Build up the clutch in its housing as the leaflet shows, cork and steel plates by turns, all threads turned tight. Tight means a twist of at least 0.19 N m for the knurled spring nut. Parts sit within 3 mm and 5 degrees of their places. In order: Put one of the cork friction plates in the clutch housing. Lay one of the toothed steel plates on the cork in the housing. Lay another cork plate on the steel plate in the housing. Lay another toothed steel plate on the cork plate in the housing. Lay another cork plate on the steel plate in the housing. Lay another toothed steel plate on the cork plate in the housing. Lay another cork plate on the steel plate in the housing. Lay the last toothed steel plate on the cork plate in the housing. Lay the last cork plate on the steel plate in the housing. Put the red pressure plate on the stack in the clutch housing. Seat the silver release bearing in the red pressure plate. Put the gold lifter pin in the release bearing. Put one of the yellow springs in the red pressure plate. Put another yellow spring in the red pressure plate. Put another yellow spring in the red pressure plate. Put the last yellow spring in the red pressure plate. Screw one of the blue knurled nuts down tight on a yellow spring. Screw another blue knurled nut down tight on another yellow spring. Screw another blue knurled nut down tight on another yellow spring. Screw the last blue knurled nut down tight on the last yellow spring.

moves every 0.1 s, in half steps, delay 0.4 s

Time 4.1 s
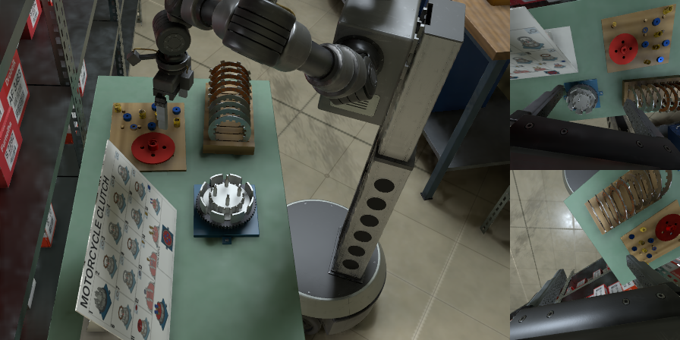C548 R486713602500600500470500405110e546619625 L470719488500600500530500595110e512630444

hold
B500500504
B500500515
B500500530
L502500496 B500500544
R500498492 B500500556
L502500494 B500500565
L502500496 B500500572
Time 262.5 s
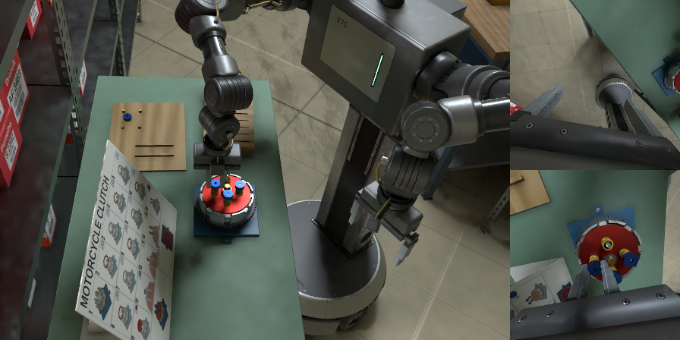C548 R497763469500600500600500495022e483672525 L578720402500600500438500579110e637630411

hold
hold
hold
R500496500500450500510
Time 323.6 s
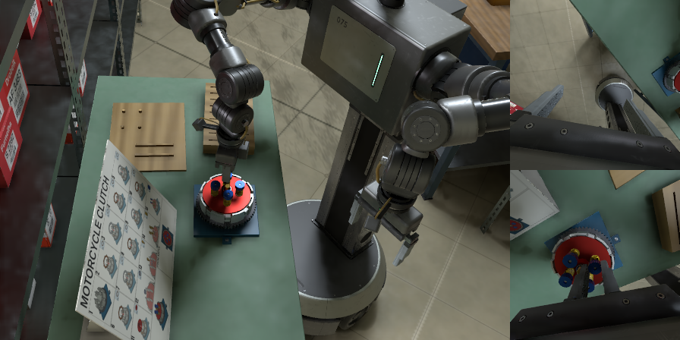C548 R505763477500600500529500596022e480670528 L578720402500600500438500579110e637630411

R500498502500618500500e504490498
R500498500500576500500
R500500498500532500500
R500500498
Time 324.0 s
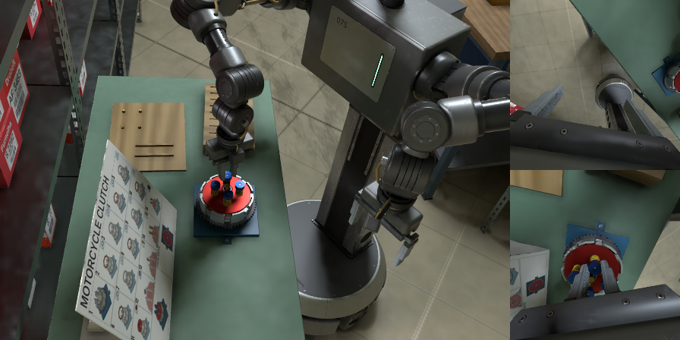C548 R505763477500600500592500540023e480670529 L578719402500600500438500579110e637630411

hold
hold
R500500500500548500500e498508500
R500500500500590500500
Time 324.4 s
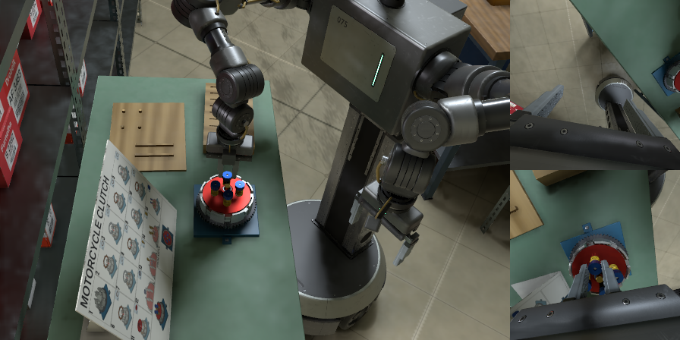C548 R505763478500600500600500496023e481669528 L578719402500600500438500579110e637630411

R500500500500572500500
R500500500500530500500
R500500500500508500500
hold
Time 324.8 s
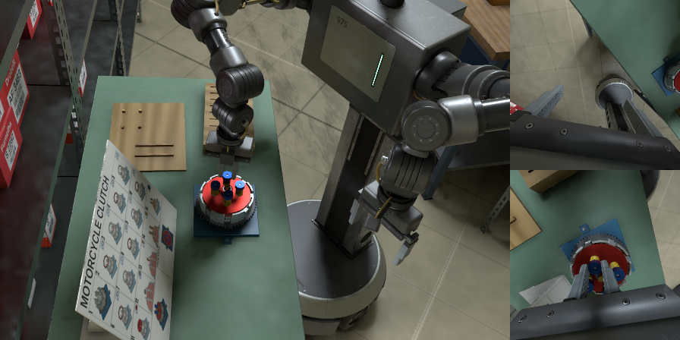C548 R505763478500600500597500474023e481670528 L578719402500600500438500579110e637630411

hold
R500500500500502500510
R500500500500502500509
hold
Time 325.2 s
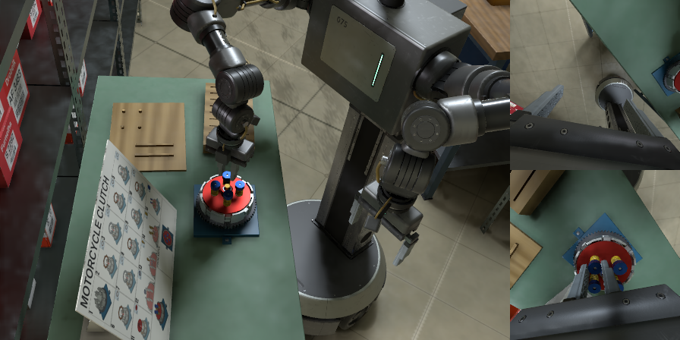C548 R505763477500600500589500454023e480672528 L578719402500600500438500579110e637630411

hold
hold
hold
hold
hold
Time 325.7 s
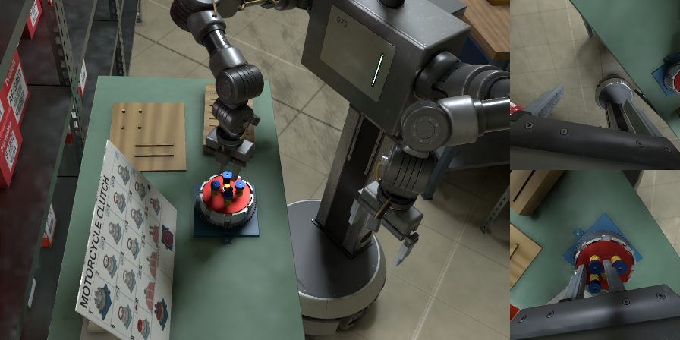C548 R505763477500600500589500454032e480672528 L578720402500600500438500579110e637630411

R500488502
R498474502
R496452510e500454516
R494436522e500430528
R488426544e490424548
R482422562e480432566
R478420570e478436576
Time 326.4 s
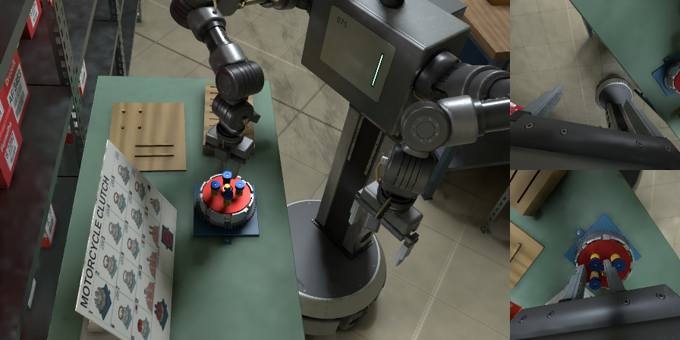C548 R504759478500600500589500454032e480670529 L578720402500600500438500579110e637630411

R478424568e490428576
R484440554e498438562
R490458538e498460546
R496480520e498484522
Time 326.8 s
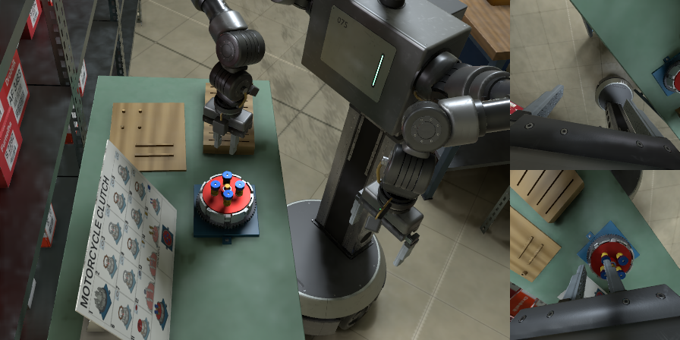C548 R502744487500600500589500454032e478656538 L578720402500600500438500579110e637630411

R498494506
hold
hold
hold
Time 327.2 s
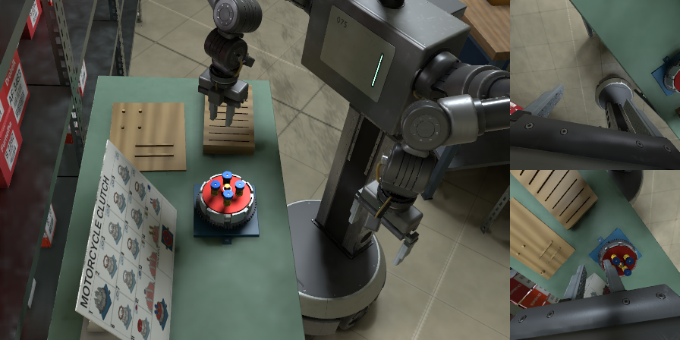C548 R498732497500600500589500454032e476644551 L578719402500600500438500579110e637630411

hold
hold
hold
hold
